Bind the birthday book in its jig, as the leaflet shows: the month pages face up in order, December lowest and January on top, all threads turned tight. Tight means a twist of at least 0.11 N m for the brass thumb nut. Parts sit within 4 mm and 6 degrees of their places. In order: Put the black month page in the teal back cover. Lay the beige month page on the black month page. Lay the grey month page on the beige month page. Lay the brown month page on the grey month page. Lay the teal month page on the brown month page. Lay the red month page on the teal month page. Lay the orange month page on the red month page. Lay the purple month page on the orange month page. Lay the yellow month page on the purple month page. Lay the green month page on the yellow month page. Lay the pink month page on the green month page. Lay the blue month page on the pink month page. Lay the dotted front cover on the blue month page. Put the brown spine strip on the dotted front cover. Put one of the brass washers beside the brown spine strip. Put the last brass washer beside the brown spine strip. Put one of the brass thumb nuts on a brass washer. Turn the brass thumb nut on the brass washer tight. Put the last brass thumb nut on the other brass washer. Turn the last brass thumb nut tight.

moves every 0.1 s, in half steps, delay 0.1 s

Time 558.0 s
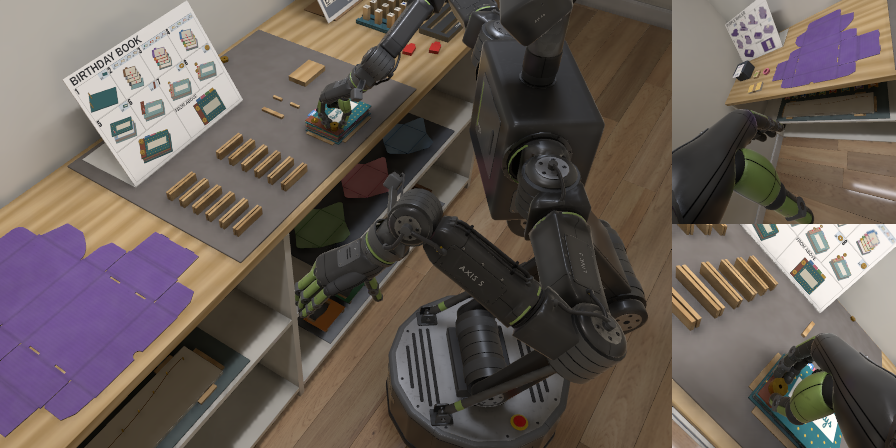C547 R498785605500600500412500548017t515531624i524564626m507564625r490540563l479539557e561710649 L499725420500600500600500502096t515512623i521394624m504394625r487393622l472396602e583708385

R499500498500616500500t502511497i499495499l500500498
R501500498500616500500t502512496i499495498m499493497r500500497l500500498e397502445
R501500498500616500500l500500498
R501500498501618498500i499494498r500501497l500501498e429506452
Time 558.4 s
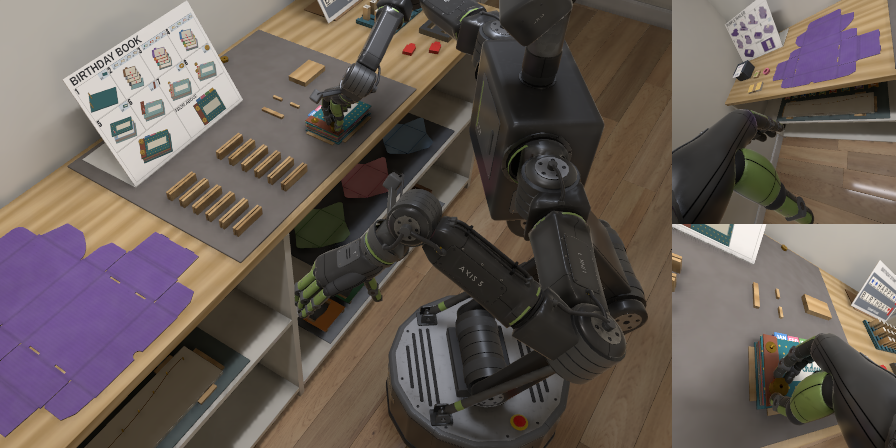C547 R497785605499600499479500598017t514532624i523564625m506564625r491540559l479540554e540710639 L498726420500600500600500502096t515512623i521394624m504394625r487393622l472396602e582708385

R502500499499618498500m500493498l500501498e444492457 Le500500500
R502498499498616499500e460490465
R502498499498616499500t501511497r499501499l500501499
R502500501498616499500
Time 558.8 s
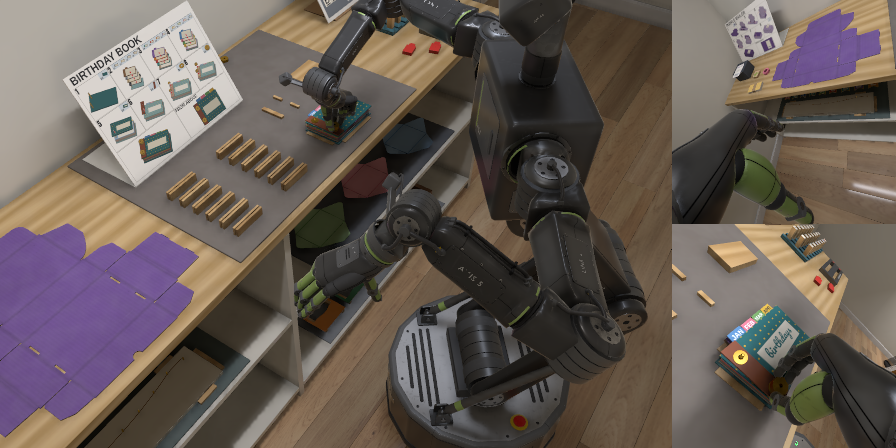C547 R497785605499600500562500579016t516533624i524565625m506564625r491541557l479541552e531710632 L498726420500600500600500502096t515512623i521394624m504394625r487393622l472396602e583708385

R502500501498616499500
R504498499498616499500t500511497r500502499l500501499e513510512
R504500499498614501500
R502500501499614502500t499512496m500496498
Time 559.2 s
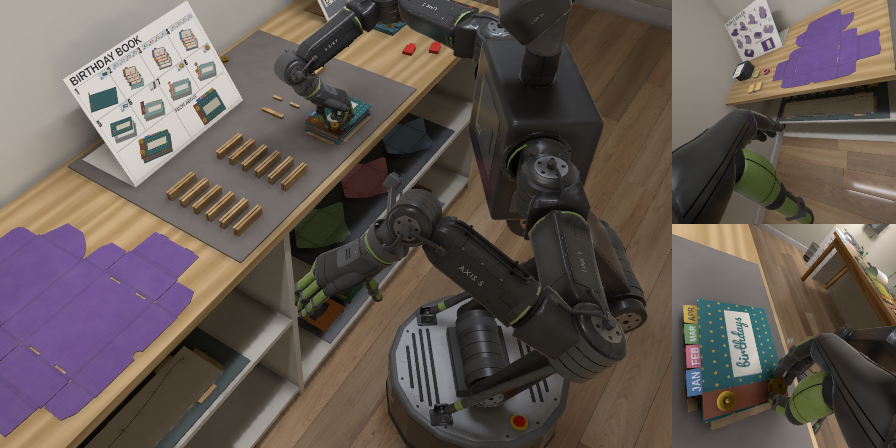C547 R497785605500600500600500503016t516532624i524564625m506562625r490542556l478542551e534713634 L498726420500600500600500502096t515512623i521394624m504394625r487393622l472396602e583709385

R504500501500616500500
R504500499498616501500
R504500499498616501500
R504500499499616502500
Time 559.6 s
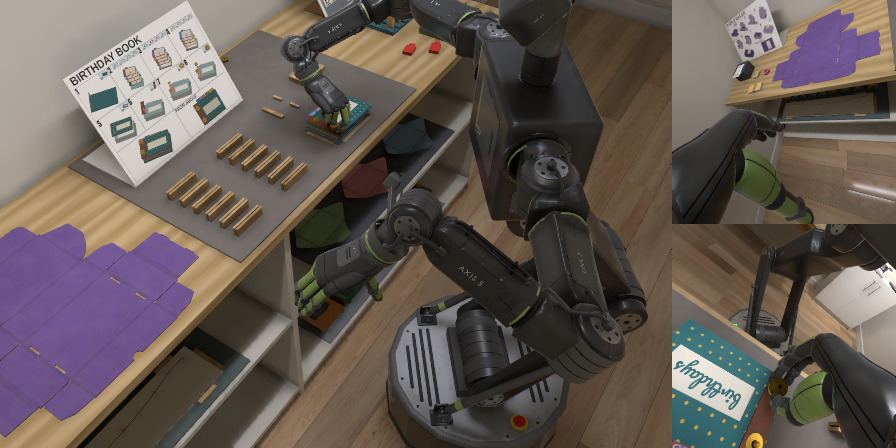C547 R497785606500600500567500425017t515531624i524563625m506562625r490543556l478542551e547715643 L498725420500600500600500502096t515512623i521394624m504394625r487393622l472396602e583708385

R502498499499614502500
R502498499499614502500
R502500499499616502500
R502498499499602502500
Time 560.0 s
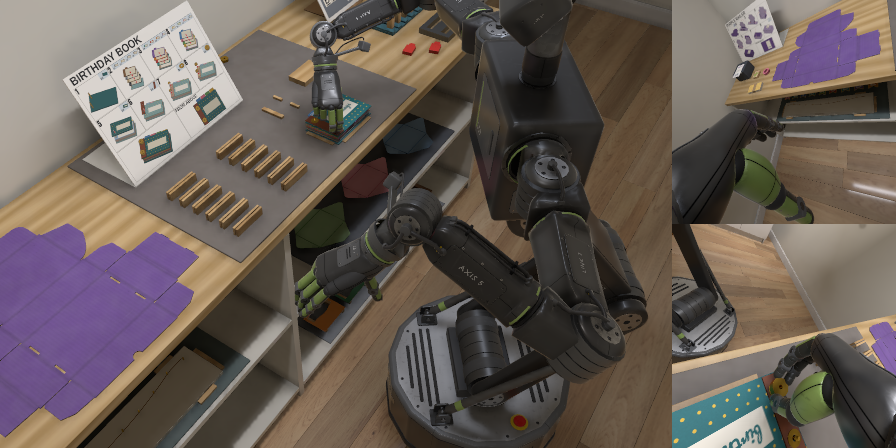C547 R497785606501600501486501401016t514531624i523563625m506562625r490543556l478542551e567714651 L498725420500600500600500502096t515512623i521394624m504394625r487393622l472396602e582708385

R502498499499584502500
R502500501499574502500
R502500501499556502500
R502498499499528502500t503511498i499496499m500496499
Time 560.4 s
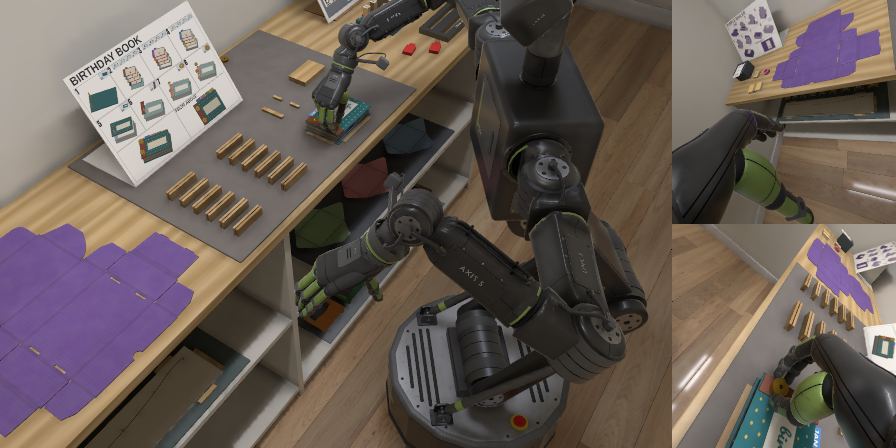C547 R497785605500600500431500428016t513531624i524563625m506563625r490543556l478542551e578713653 L498725420500600500600500502096t515512623i521394624m504394625r487393622l472396602e582709385

R501498498500508500500t503509498m500497499
R500500500i499497499
hold
Rt501505499i500498500m500498500
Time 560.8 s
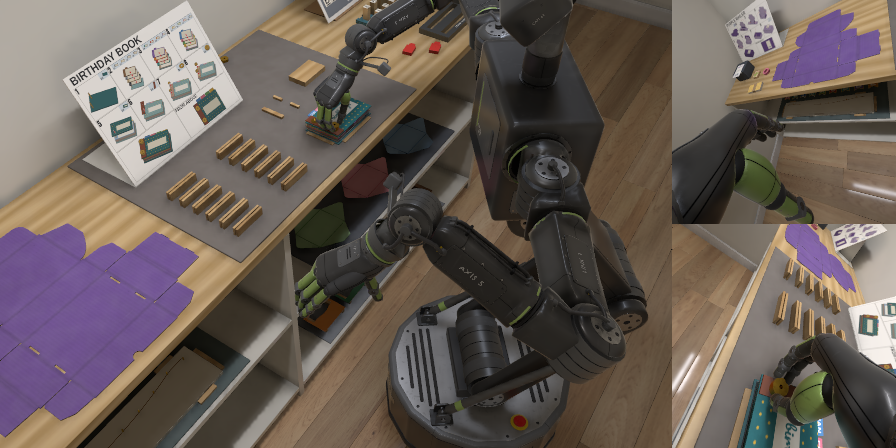C547 R497785605500600500426500433017t514531624i523564625m506563625r490543556l478542551e578713653 L498725420500600500600500502096t515512623i521394624m504394625r487393622l472396602e582708385

Rt499500500i500499500m500499500
Rt499498500i500502500m500502500
Rt500496500i500504500m500504500
Rt500493500i500507500m500508500r500499502l500499501
Rt501493500r500498504l500498504
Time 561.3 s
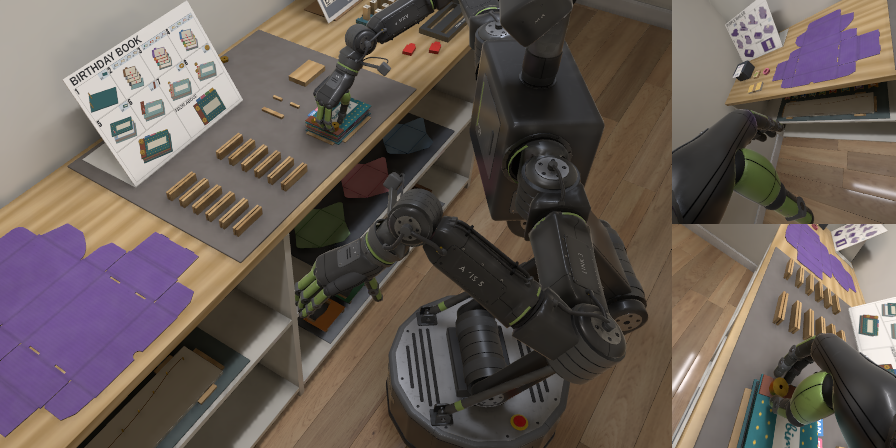C547 R497785605500600500426500433023t513528624i524566625m506566625r490543556l478542551e578713653 L498725420500600500600500502096t515512623i521394624m504394625r487393622l472396602e582709385

Rt501495500i500503500m500504500r500499503l501497504
Rt501498500r500499506l501498505
R502498501500488500500t501500500r500499505
R502498501500460500500r500500504
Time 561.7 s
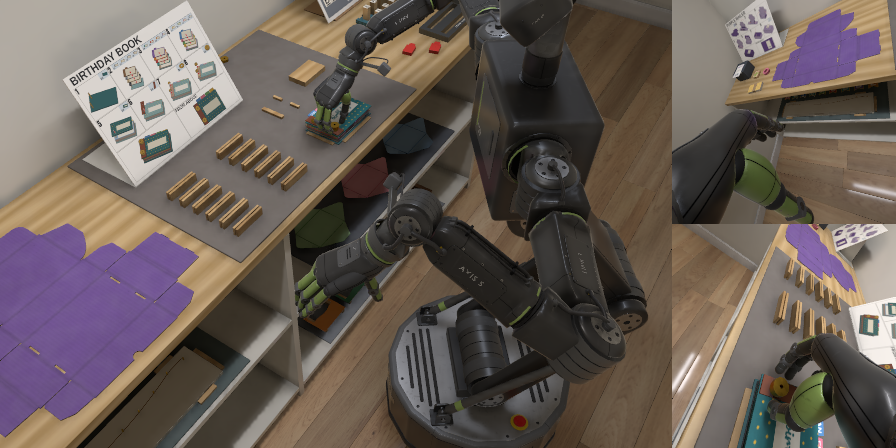C547 R497785605500600500426500433033t514523624i524571625m506571625r490541560l479539555e578713653 L498725420500600500600500502096t515512623i521394624m504394625r487393622l472396602e582708385

R500498500500438500500r500500502l500500502
R498498499500426500500r500500502
R498500499500408500500l500500502e427502487
R498498499500392500500
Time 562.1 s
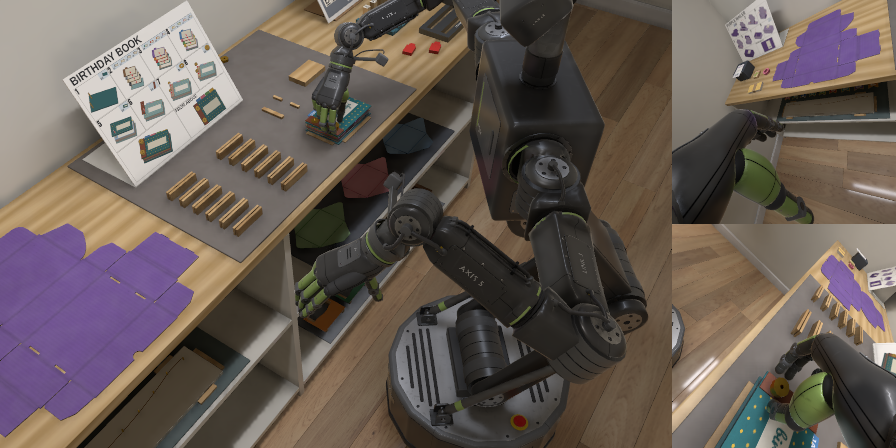C547 R498785606500600500467500406033t515523624i524571625m506571625r490541565l478539558e567714651 L498725420500600500600500502096t515512623i521394624m504394625r487393622l472396602e582708385

R498496499500386500500r500500501
R501500498501384498500
R501500498502382499500e403502453
R500498500502382501500
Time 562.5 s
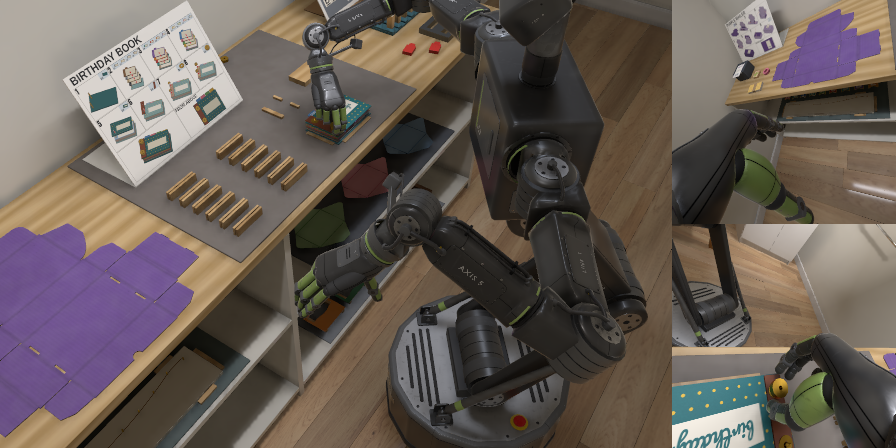C547 R497785605500600499549499413033t515523624i524571625m506571625r490541566l478539559e547715643 L498726420500600500600500502096t515512623i521394624m504394625r487393622l472396602e583708385

R500498500502384501500
R502500501504384499500
R502498501504384501500e449488462
R500498500502384501500
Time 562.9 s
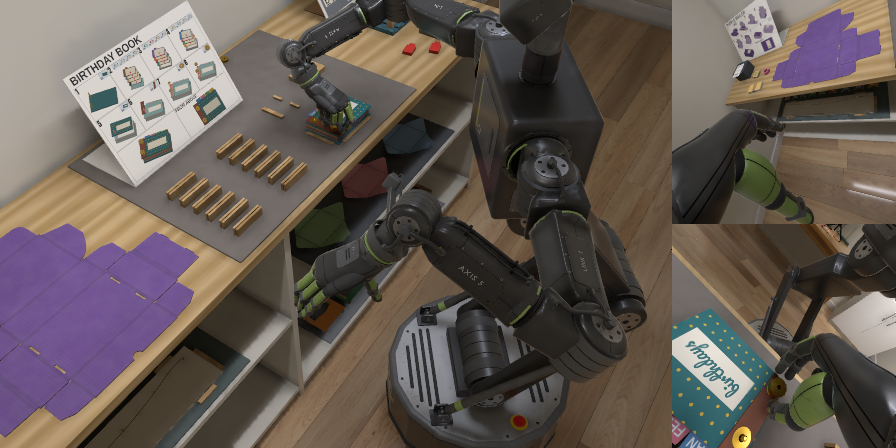C547 R497785605500600499598500482033t515523624i524571625m506571625r490541566l478539559e534714634 L498726420500600500600500502096t515512623i521394624m504394625r487393622l472396602e583708385

R500498500502384501500e471476477
R500498500502384501500e484470485
R502498501502384501500
R502498501502384501500
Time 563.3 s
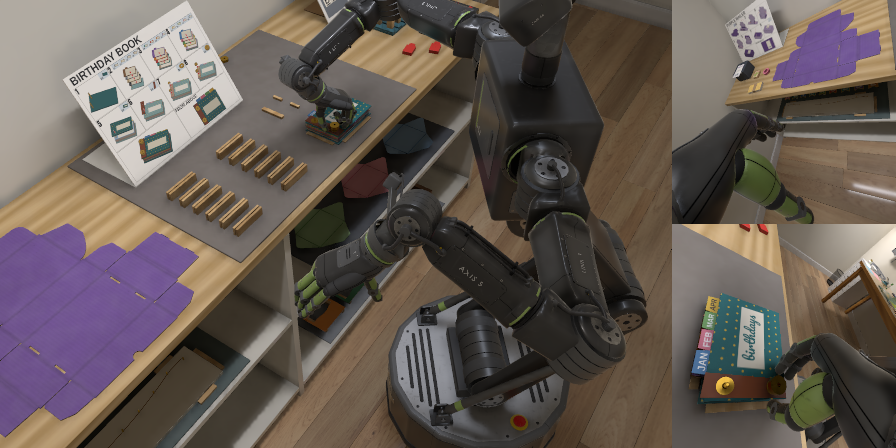C547 R497785605500600499577500564033t515523624i524571625m506571625r490541566l478539559e531709631 L498726420500600500600500502096t515512623i521394624m504394625r487393622l472396602e583708385

R502498501501386502500e522480519
R501498502501386502500
R502498501502384501500
R502498501500386500500
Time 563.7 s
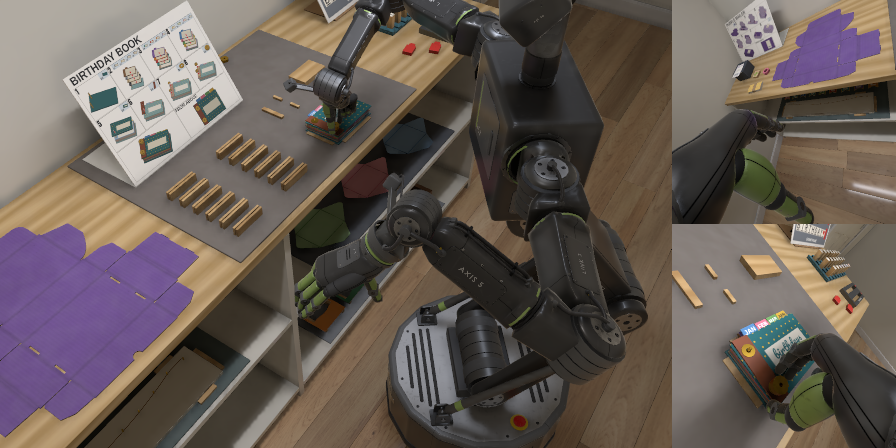C547 R497785605500600500500500600033t515523624i524571625m506571625r490541566l478539559e538706637 L498726420500600500600500502096t515512623i521394624m504394625r487393622l472396602e583708385

R503500503500386500500e591510558
R503500503500386500500e612526560
R503498503502388501500
R503496505501396502500
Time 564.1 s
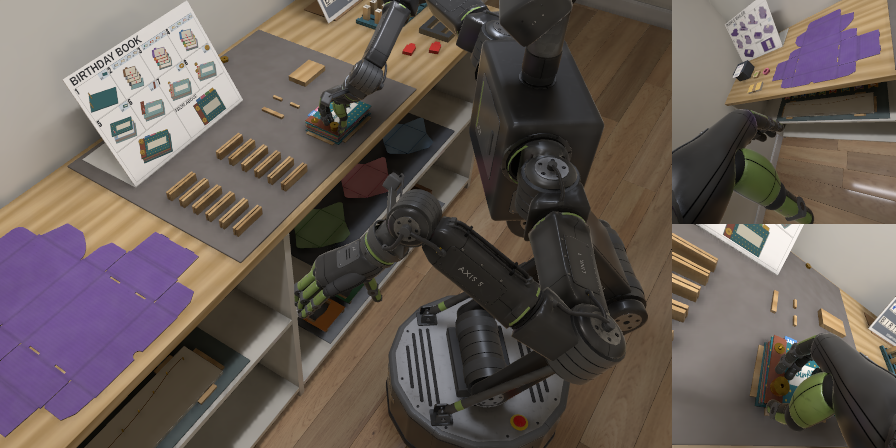C547 R497785605501600500424501565033t515523624i524571625m506571625r490541566l478539559e560709649 L498725420500600500600500502096t515512623i521394624m504394625r487393622l472396602e583708385

R501498504499436502500
R499498504499478502500
hold
hold
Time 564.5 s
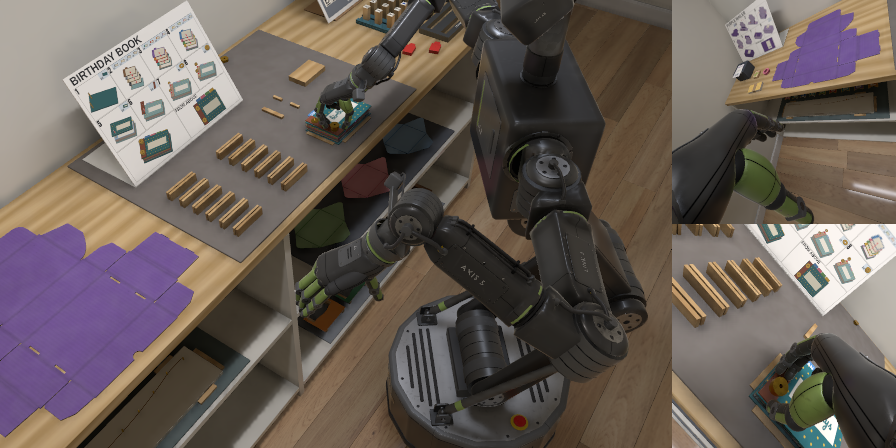C547 R498785605500600500405500531033t515523624i524571625m506571625r490541566l478539559e570710651 L499725420500600500600500502096t515512623i521394624m504394625r487393622l472396602e583708385

hold
hold
hold
R501500502
hold
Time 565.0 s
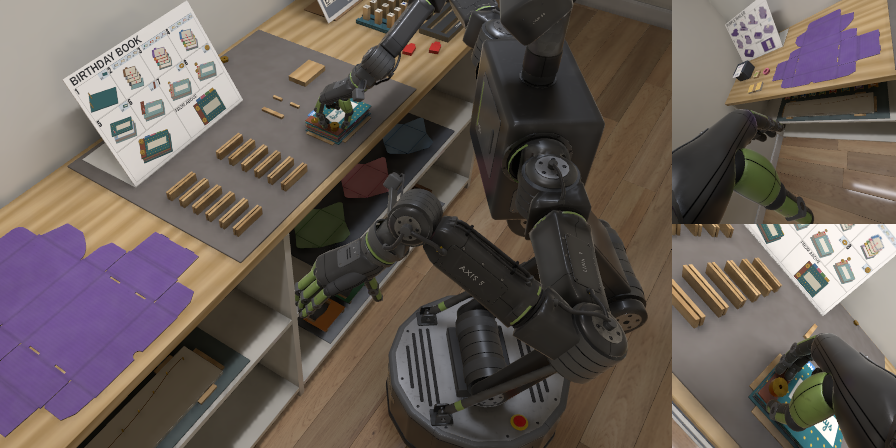C547 R497785605500600500405500531033t515523624i524571625m506571625r490541566l478539559e570711652 L498725420500600500600500502096t515512623i521394624m504394625r487393622l472396602e583708385

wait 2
Rt500505500i500495500m500495500
hold
Rt500505500i500495500m500495500
Rt500504500i500495500m500495500
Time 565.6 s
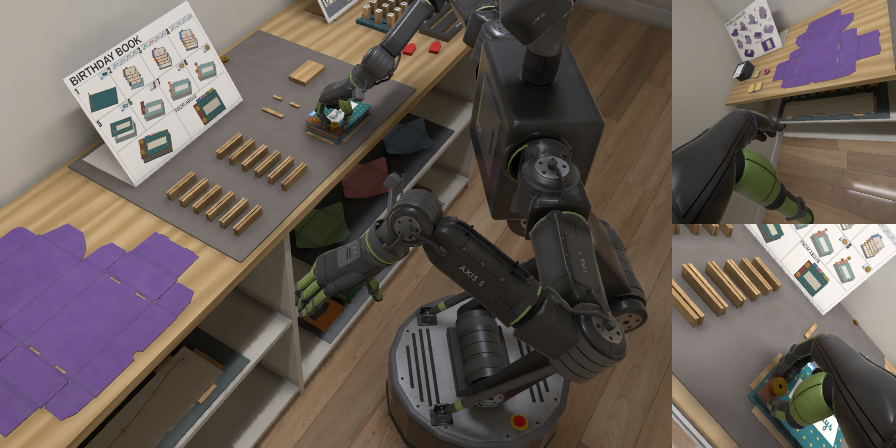C547 R497785605500600500405500531024t515527624i524566625m506567625r490541566l478539559e570711652 L498725420500600500600500502096t515512623i521394624m504394625r487393622l472396602e583708385

Rt500504500i500495500m500495500
Rt500504500i500495500m500495500
Rt500500499i500499500m500499500
Rt501505499i499498499m500498499r500500499
Rt501510497i499496498m500496497r500500497l501501498
Rt501514496i499494498m500494497
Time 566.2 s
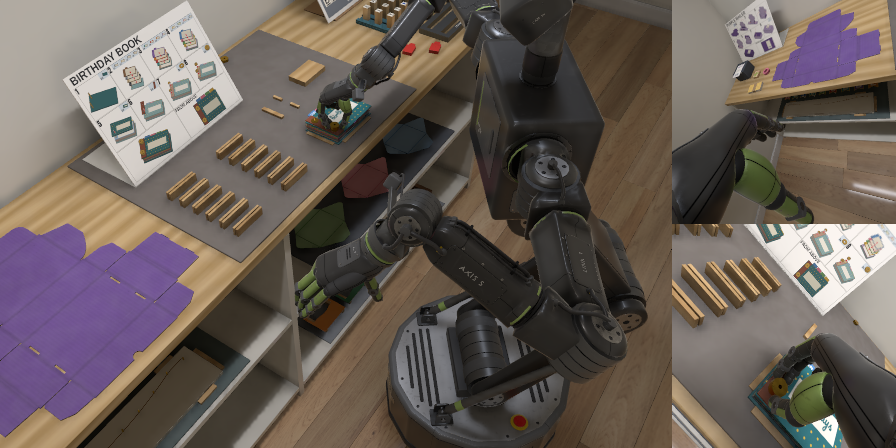C547 R497785605500600500405500531019t515529624i524563625m506563626r490541566l478539559e570711652 L498725420500600500600500502096t515512623i521394624m504394625r487393622l472396602e583708385

R502498501500526500500r500500497l501501497
R500498500498572499500t501512497i499493498m500494498r500500497e424500482
R499498498498604499500l500500498
R499498498500614500500r500500497l500500498
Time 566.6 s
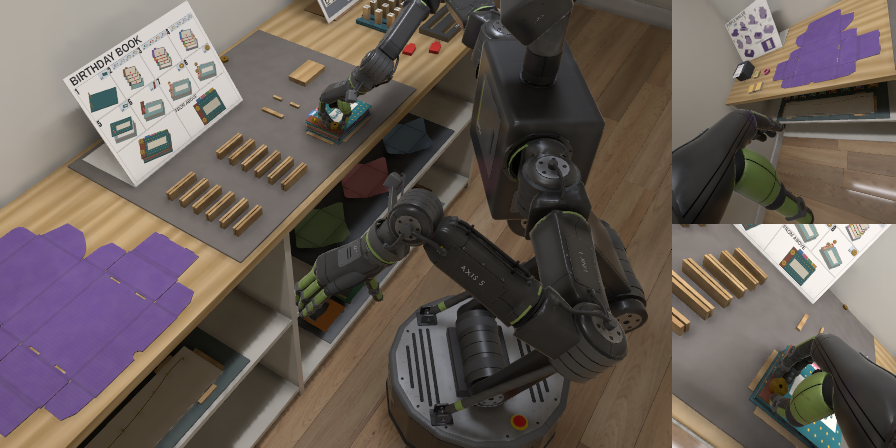C547 R498785606500600499422501562017t514530624i524562625m506563625r490541562l479540556e557710648 L499725420500600500600500502096t515512623i521394624m504394625r487393622l472396602e582709385

R499498498500616500500i499495499r500500497l500500498e393500446
R501498498500618500500
R501498498500618500500t503512497r500501497l500501498e427504452
R501500498501616498500e438492455
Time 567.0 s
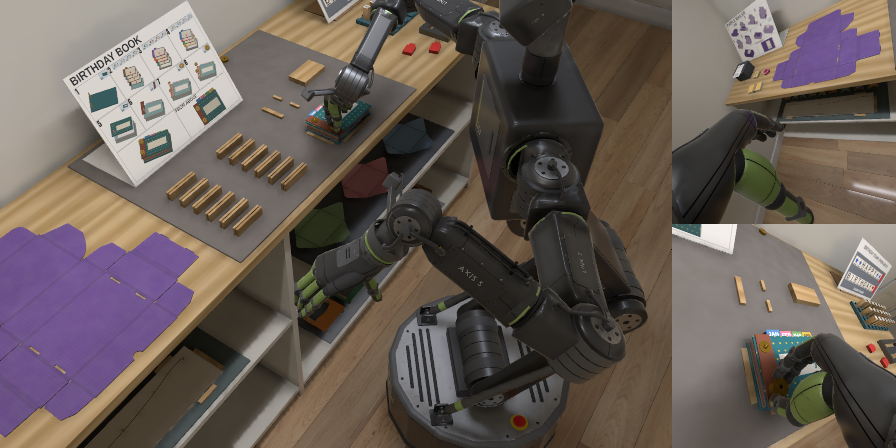C547 R497785606499600500497500600017t514531624i524562625m506563625r491541559l479540554e538711637 L498726420500600500600500502096t515512623i521394624m504394625r487393622l472396602e583708385

R501498498499616498500e455488462 Le502498501
R502500499498616499500i499494498m500493497r499501499l500501498e469486472 Le500502500
R502500501498616499500
R502498501498616499500e498510501
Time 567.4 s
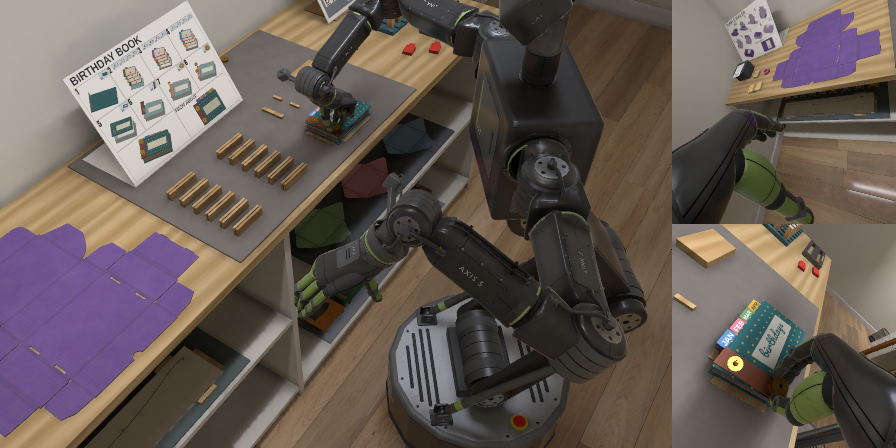C547 R497785605500600500575500567017t515531624i524563625m506563625r490542557l478542551e531709631 L498726420500600500600500502096t515512623i521394624m504394625r487393622l472396602e583708385

R502500501498616499500r500501499
R502500501499614502500
R504500501499614502500e535506531
R504500501498616501500
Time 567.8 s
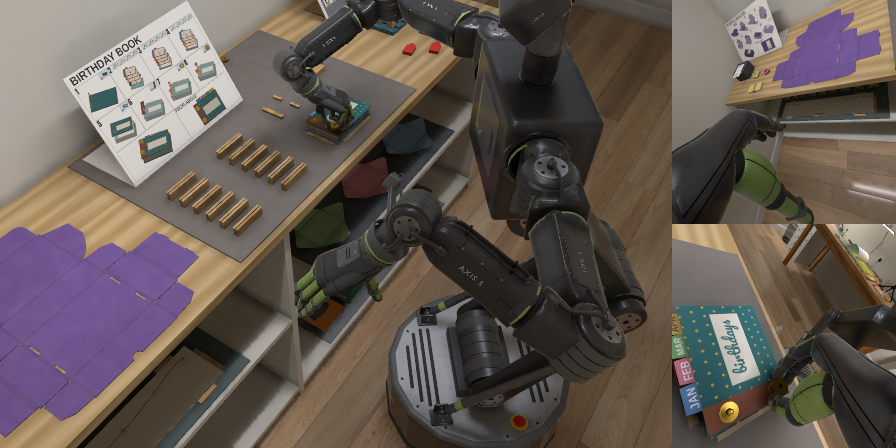C547 R497785605500600500599500486017t516530624i524562625m507563625r490543556l478542551e535712635 L498726420500600500600500502096t515512623i521394624m504394625r487393622l472396602e583708385

R504498501498616499500
R504500501498614499500
R504500501499614502500
R504500501499616502500
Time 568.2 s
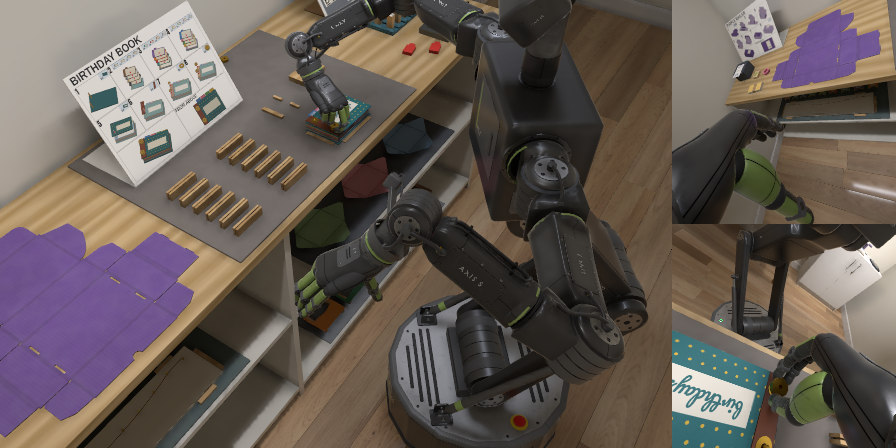C547 R497785606500600500553500415017t515530624i524562625m507563625r490543556l478542551e550713645 L498725420500600500600500502096t515512623i521394624m504394625r487393622l472396602e582709385

R504500501499616502500
R504500501499614502500
R504500501499604502500
R504500501499588502500
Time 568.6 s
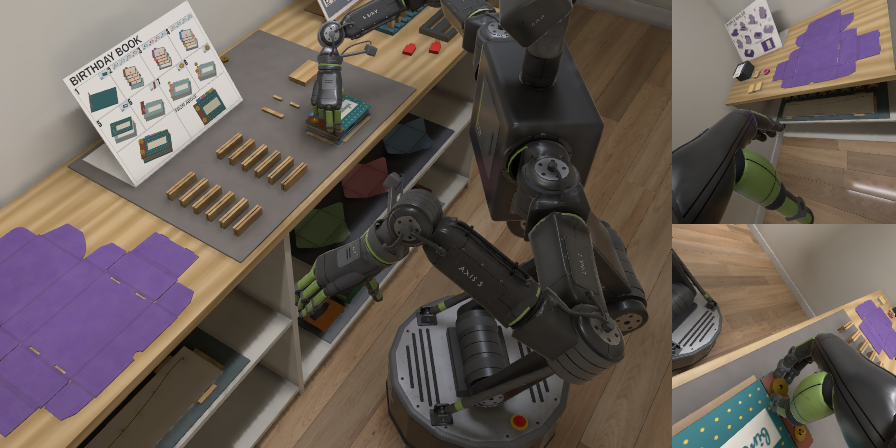C547 R497785606500600500470500405017t515530624i524562625m507563625r490543556l478542551e570713652 L498725420500600500600500502096t515512623i521394624m504394625r487393622l472396602e582709385

R504500501500574500500
R502500501500560500500
R502500501501534502500
Rt502511497i499495499m499494499
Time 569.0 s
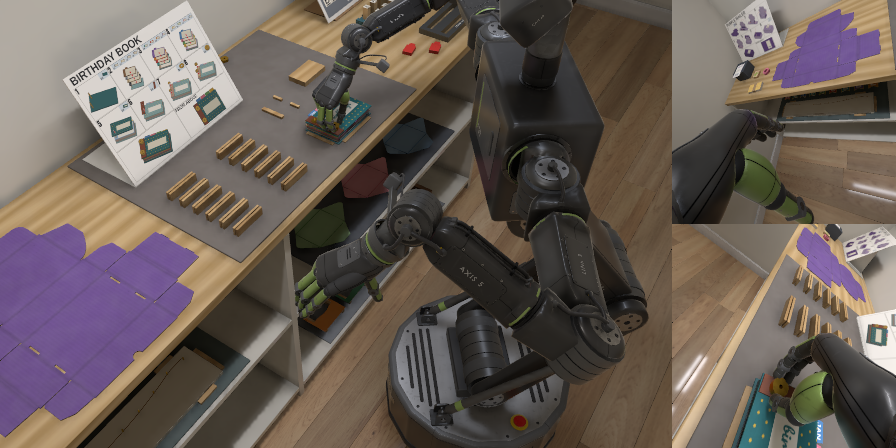C547 R497785606501600499427500432017t515530624i524562625m507563625r490543556l478542551e578713653 L498725420500600500600500502096t515512623i521394624m504394625r487393622l472396602e582709385

Rt502508498i499497499m499496499
R502500501500500500500
Rt502509498i499496499m500495498
Rt502508498
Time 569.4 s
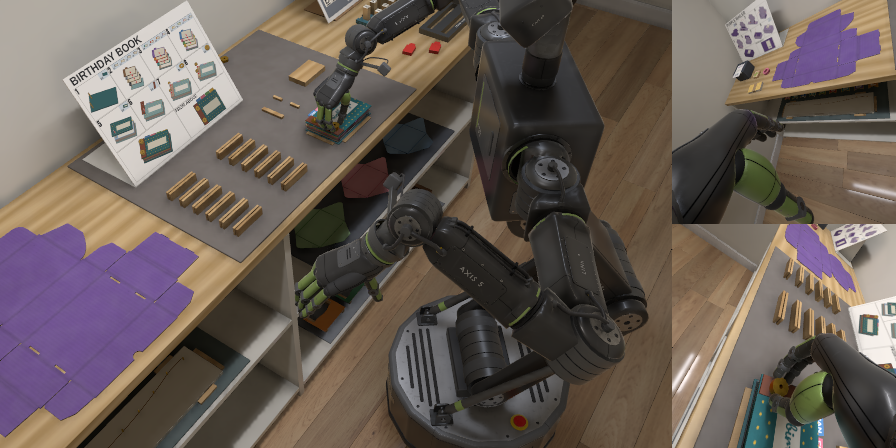C547 R497785606500600500426500433017t515530624i524563625m506563625r490543556l478542551e579713653 L498725420500600500600500502096t515512623i521394624m504394625r487393622l472396602e582709385

Rt501505499i500497499m500497499
Rt500501500i500499500m500499500
Rt500498500i500502500m500502500
Rt500496500i500504500m500504500
Rt500493500i500507500m500507500r500500501l500500501
Ri500507500m500507500r500500503l500498504
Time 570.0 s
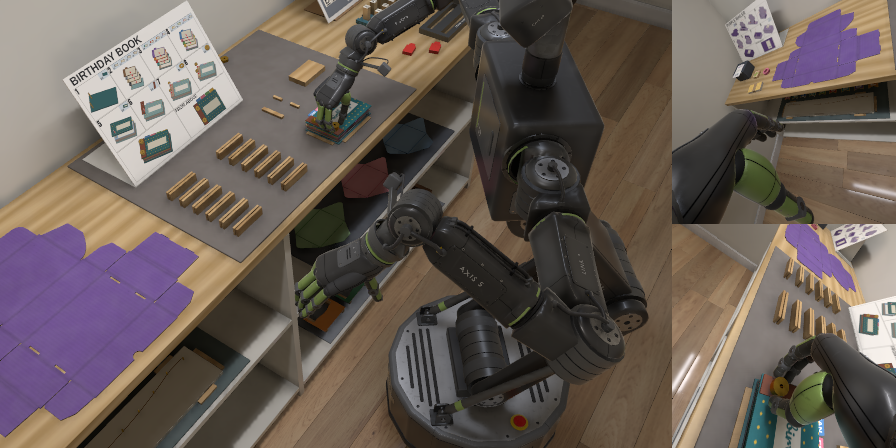C547 R498786606500600500426500433025t515526624i524566625m506567626r490543556l478542551e579713653 L498725420500600500600500502096t515512623i521394624m504394625r487393622l472396602e582709385

Ri500504500m500504500r500499503l501497504
Rt500499500r500498507l500499504
R500498500500492500500r500499504l500500502
R500498500500464500500r500500504l500500502
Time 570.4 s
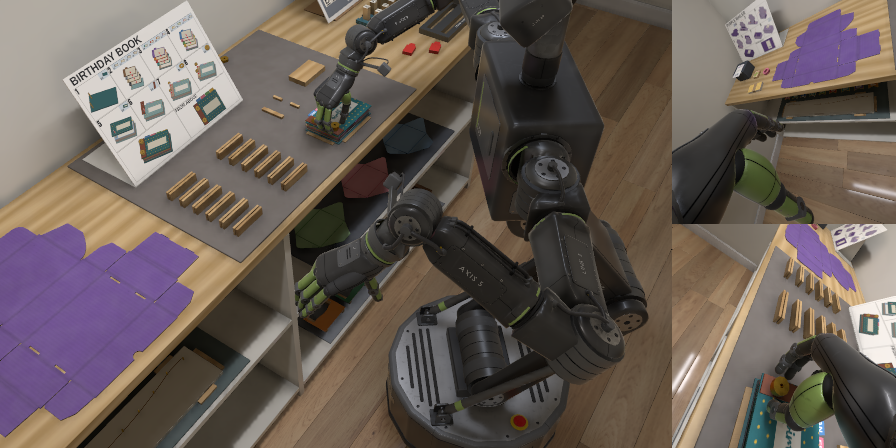C547 R498785606500600500427500431033t515523624i524571625m506571626r490541562l478540555e578713653 L498725420500600500600500502096t515512623i521394624m504394625r487393622l472396602e582709385

R500498500500440500500r500500502
R498498499500430500500r500500502l500500502e450496494
R498498499500412500500r500500502l500500502
R500498500500394500500r500500502
